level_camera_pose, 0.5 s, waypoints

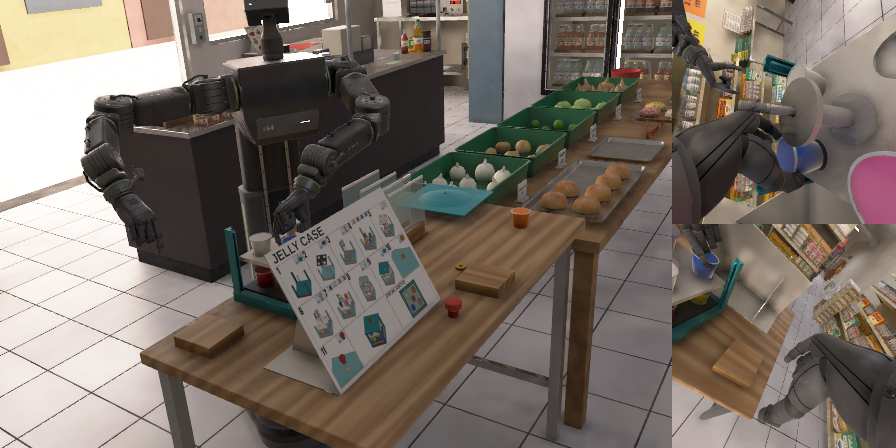R -446 536 1294, 1 100 0, 76 0 -65, 47, tips 13 -2 104, 13 80 105, 5 36 62, -8 34 55, -18 33 50. L -146 590 1393, 13 87 -48, 97 -1 24, 29, tips 13 -11 105, 13 -68 105, 5 -38 53, -8 -36 47, -18 -35 42. Base. Camera 763, -3 37 93, 100 8 0
R388634574501600500576500435047t500500500i500500500m500500500r500500500l500500500 L463648598513587452597499524029t500500500i500500500m500500500r500500500l500500500 B500500500

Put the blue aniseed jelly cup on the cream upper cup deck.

Ri501500500r500500499 L464650598513587452597499524015t500491499i500509499r500501501l500501501
